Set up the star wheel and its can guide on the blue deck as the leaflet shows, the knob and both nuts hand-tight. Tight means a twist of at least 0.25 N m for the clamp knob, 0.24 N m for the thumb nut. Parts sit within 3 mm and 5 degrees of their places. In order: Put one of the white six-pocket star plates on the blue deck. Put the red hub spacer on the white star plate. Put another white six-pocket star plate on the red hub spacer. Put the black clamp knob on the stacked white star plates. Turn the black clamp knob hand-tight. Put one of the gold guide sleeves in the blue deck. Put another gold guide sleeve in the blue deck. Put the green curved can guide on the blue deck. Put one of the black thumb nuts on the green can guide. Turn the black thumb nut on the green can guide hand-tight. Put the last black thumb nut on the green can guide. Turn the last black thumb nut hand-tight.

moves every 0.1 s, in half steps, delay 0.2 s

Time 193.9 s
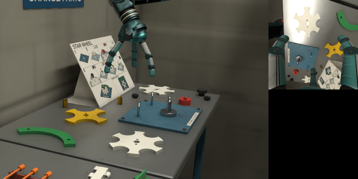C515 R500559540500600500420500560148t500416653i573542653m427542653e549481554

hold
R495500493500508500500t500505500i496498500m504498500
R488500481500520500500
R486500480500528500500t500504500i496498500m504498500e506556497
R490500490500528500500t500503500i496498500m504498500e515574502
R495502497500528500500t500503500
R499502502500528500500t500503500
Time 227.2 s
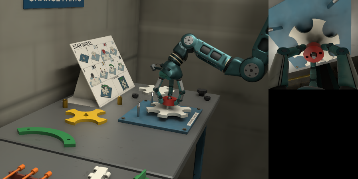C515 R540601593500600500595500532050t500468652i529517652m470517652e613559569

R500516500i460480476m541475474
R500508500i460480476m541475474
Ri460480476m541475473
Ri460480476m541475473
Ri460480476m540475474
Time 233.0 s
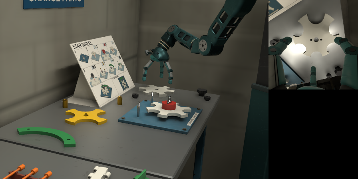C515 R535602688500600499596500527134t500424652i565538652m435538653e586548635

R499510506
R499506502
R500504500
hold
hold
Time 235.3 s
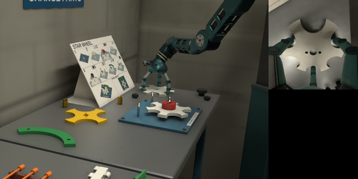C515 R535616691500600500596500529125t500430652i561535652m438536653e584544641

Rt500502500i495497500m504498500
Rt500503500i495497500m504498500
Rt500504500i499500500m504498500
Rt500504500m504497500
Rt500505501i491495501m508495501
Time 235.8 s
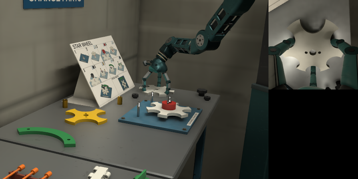C515 R535616692500600500596500529114t500433652i555532652m442533652e583544641

Rt500520500i471483497m527485499
Rt500534497i455474489m544475492
Rt500539494i451472484m549472487
Ri451472485
hold
Rt500537495
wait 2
R500488500
R498474499
R499470493500498500500
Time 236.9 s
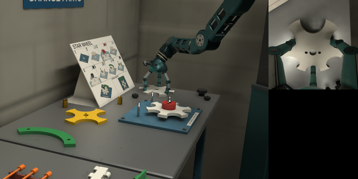C515 R535616691500600500596500529108t500437653i553531652m445532653e583544641

R501470482
R504464456500496500500
R504454431500492500500
R507456410500490500500m549473487
R507458403500488500500m549473487
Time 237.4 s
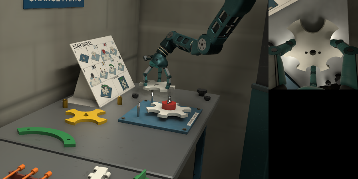C515 R535607685500600500595500532108t500437653i553531652m445532653e585547636

R508466397498488499500m549474487
R506470396498488499500m549474487
R506474396498488499500m549474487
R506474396498488499500m549474487
R507476394498488499500m549474487
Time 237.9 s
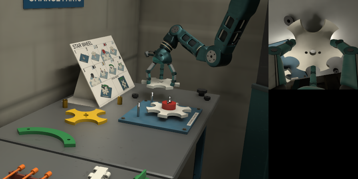C515 R537598660499600501591500541108t500437653i553530652m445532653e592557618

R507478394498488499500m549474487
R507480394498488499500i451473485m549474487
R507482394498488499500i451473485m549474487
R507484394500488500500i451473485m549474487
R505486393499488502500i451473485m549474487
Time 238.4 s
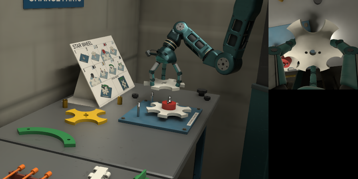C515 R539592632500600501586499551108t500437653i553531652m445532653e599561604

R506488391497488501500i451473485m549474487
R507490394498488499500i451473485m549474487
R508494401498488499500i451473485m549475487
R506498412497490501500i451473485m550475487
R504504440497494501500i451473485m550475487
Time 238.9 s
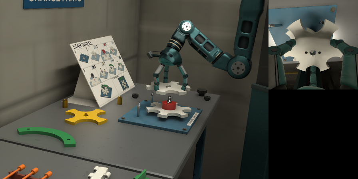C515 R540589605500600501580499560108t500437653i553531652m445532653e608563595

R502506469i451473485m550475487
R499508490500498500500i451473485m550475487
R499506497i451473485m550475487
R500504500i451473485m550475487
R500500500497500501500i451473485m550475487
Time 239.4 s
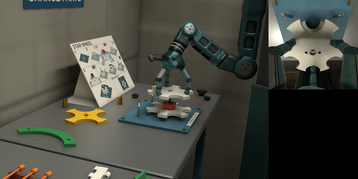C515 R541591594500600501577499563108t500437653i553531652m445532653e612563593

Ri451473485m550475487
R500498500500500500500i451473485m550475487
Ri451473485m550475487
Ri451473485m550476487
Ri451473485m550476487
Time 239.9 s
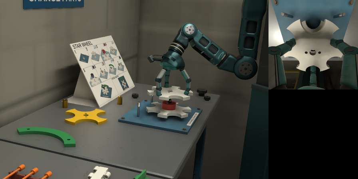C515 R541591593500600500577500563108t500437653i553531652m445532653e613563593

Ri450473485m550476487
R500500500i450473485m550476487
R499504502i450473485m550476487
R501508503i450473485m550476487
R502510501i450473485m550476487
R500510500i450473485m550476487
R500510500i450473485m550476487
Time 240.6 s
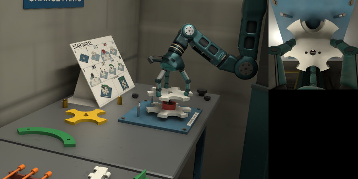C515 R541592594500600500577500563108t500437653i553531652m445532653e613563593

R500510500i450473485m550476487
R500510500i450473485m551476487
R500510500i450473485m551476487
R500510500i450473485m551477487
R500510500i450473485m551477487
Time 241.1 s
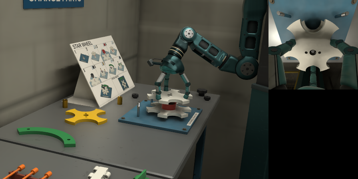C515 R541595594500600500577500563108t500437653i553531652m445532653e614563593

R500510500i450473485m551477487
R500510500i450473485m551477487
R502512501i450473485m551477487
R502512501i450473485m551477487
R500510500i450473484m551477487
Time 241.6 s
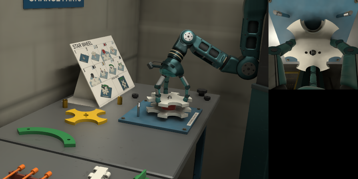C515 R541598594500600500577500563108t500437653i553531652m445532653e615562593

R500508500i450473484m551477487
Ri450473484m551477487
Ri450473484m551477487
R500504500i450473484m551477487
Ri450473484m551477487
R500498500500500500500i450473484m551477487 B500500500
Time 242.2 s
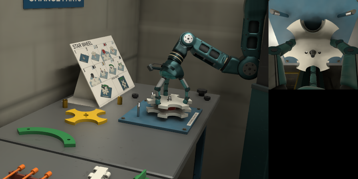C515 R541600594500600500577500563108t500437653i553531652m445532653e616562593

Ri450473484m551477487
Ri450473484m551477487
Ri450473484m551477487
R500500500t500531497i456477489m543479491
Rt500513500i481490499m519492500
Rt500499500i500500501m500500501
Rt500499500i501500500m499500500
Rt500499500i501501500m499501500
Rt500499500i501501500m499501500
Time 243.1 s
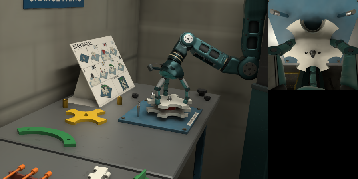C515 R541600594500600500577500563111t500436652i554531653m444532653e616562593

Rt500496500i503502500m497502500
Rt500492500i507504500m493504500
Rt500495500i505503500m495503500
Rm498501500
Rt500501500m501499500
hold
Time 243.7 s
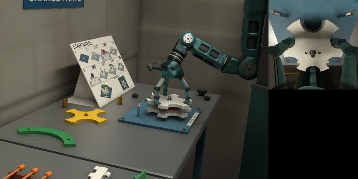C515 R541600594500600500577500563127t500428653i561535653m437536653e616562593

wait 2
R500484500
R502468501t500503500i498499500m502499500
R502464504500502500500t500508500i493496500m506496500
R507470511500504500500t500511500i490494500m510494500
R520478534500510500500t500509500i490494500m510494500
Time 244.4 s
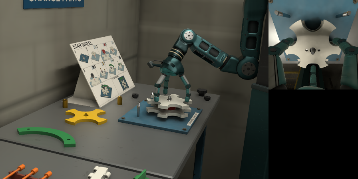C515 R541596594500600500577500563123t500431653i560535653m439535653e615562593

R534484558500516500500t500506500i490494500m510494500
R545490578501520498500t500504500i490494500m510494500
R553496590501524498500t500505500i490494500m510494500
R554502595501526498500t500507500i496498500m504498500
R554504595501526498500t500508500i496498500m504497500
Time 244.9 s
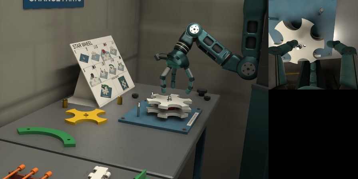C515 R549591607499600500585500553090t500443653i544525653m455526653e617562591

R554506595501526498500t500509500m504498500
R553508597501526498500t500503500i493496499m507496499
R553510597501526498500t500514497i479488494m521488494
R553510597503524499500t500501500i499499500m501499500
R553512597503524499500t500500501i506504501m494503501
